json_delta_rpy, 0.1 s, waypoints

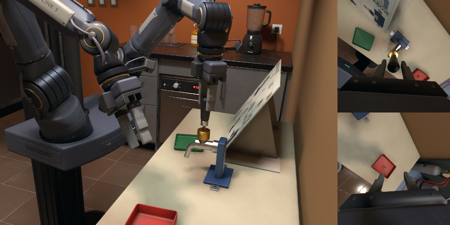R 444 -316 206, 53 -15 -84, 73 -42 54, 56. L 494 -57 219, 0 0 -100, 69 -72 0, 41. Base. Camera 753 -802 491, -42 83 -36, 89 46 3

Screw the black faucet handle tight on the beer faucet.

{"right": {"position": {"x": 0.1, "y": 0.3, "z": -0.2}}, "left": {"position": {"x": -0.6, "y": 0.2, "z": 0.3}, "rotation": {"roll": 0.0, "pitch": -0.3, "yaw": 40.4}}, "base": {"forward": 0.3, "left": -0.3, "turn_left": 0.0}}
